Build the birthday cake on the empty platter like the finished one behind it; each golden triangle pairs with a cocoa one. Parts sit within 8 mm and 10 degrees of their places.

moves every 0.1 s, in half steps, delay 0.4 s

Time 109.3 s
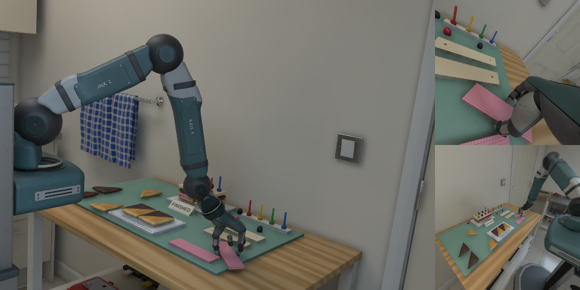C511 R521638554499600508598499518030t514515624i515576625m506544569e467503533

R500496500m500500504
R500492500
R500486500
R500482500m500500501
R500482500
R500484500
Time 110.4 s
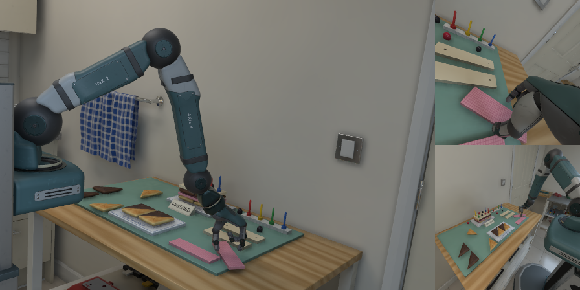C511 R521634554499600508598499518033t515513624i515579625m506544574e464499532

R500520500
R500516500
R500512500
R500508500500500500500
hold
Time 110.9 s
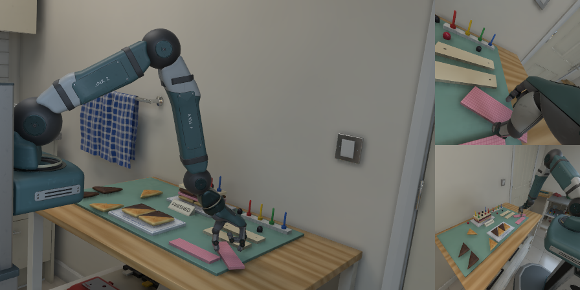C511 R521635554499600509599499517034t515513624i515581625m506544574e465500532

hold
hold
Rt500506500i500495500
R500502500
Ri500495500
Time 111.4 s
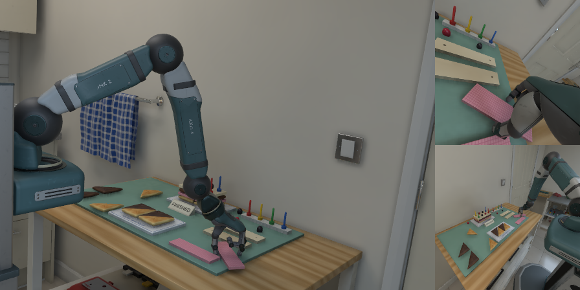C511 R521638554499600509599500517035t515512624i515581625m506544574e467503533

Rt500504500i500495500
Rt500499500i500498500
Rt501502500i501496500m500500499
Rt501503500m500500497
Rt500505500
Ri500496500m500500497
Ri500495499m500500497
